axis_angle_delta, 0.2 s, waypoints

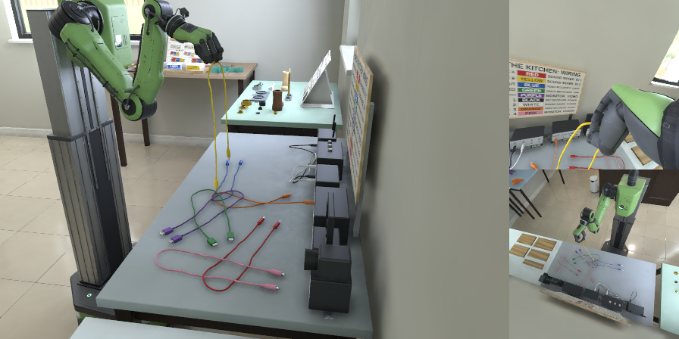R 576 -190 474, 42 19 -89, 84 -44 30, 0, tips 17 36 106, 20 48 108, 7 45 63, -10 43 55. Base. Camera 1038 -1264 663, -28 87 -41, 95 31 0

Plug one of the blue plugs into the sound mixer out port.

position: 0.0 0.3 1.4; rotation: 0.07 -0.97 0.24 2.1; thumb: 0.2 1.8 -1.1; index: 0.4 -1.7 -1.5; middle: 0.0 0.0 0.0; ring: 0.0 0.0 0.0
base: 0.0 0.0 0.0
